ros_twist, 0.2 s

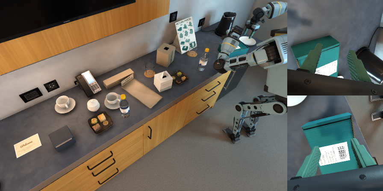R 524 -71 183, 0 -1 -100, -100 2 0, 60. L 533 185 173, 56 -16 -81, 78 -22 58, 50. Base. Camera -530 1376 1082, 60 -23 -76, -36 -93 0

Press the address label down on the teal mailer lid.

finished: true
